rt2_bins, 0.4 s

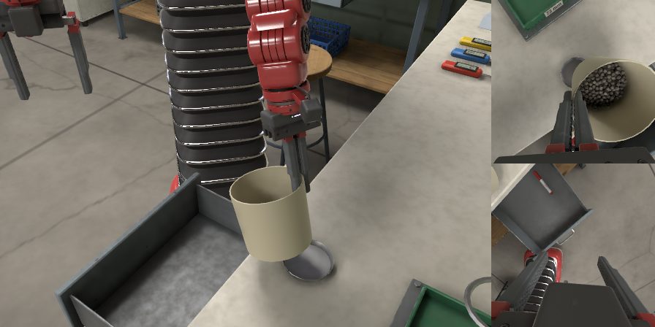R 645 -321 498, 0 0 -100, 0 -100 0, 80. L 763 38 343, 29 13 -95, 27 -96 -5, 3. Camera 1273 -143 840, -75 13 -64, 18 98 0

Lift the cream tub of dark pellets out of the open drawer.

0 128 128 128 128 128 128 0 162 166 135 172 110 97 255
